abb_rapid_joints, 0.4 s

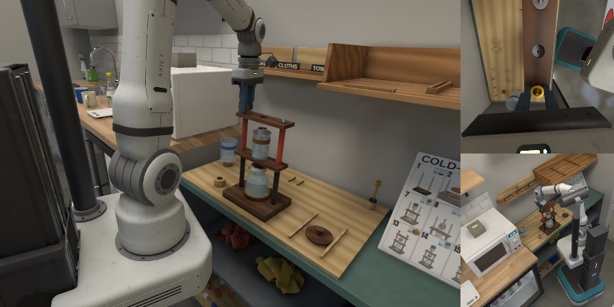R joints -31 4 110 0 66 97, 420 213 343, 0 0 -100, -92 -40 0, 26. Torso joints 491. Base. Camera -2 -472 520, 43 81 -40, 89 -46 4
MoveAbsJ [-30.7,3.6,109.8,-0.1,66.5,97.3], vmax, fine, tool0;
g_MoveTo 25.5;
Set_torso [491.2];
Set_base [0.0,0.0,0.0];

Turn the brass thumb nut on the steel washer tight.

MoveAbsJ [-30.9,3.6,109.8,-0.2,66.6,148.7], vmax, fine, tool0;
g_MoveTo 21.6;
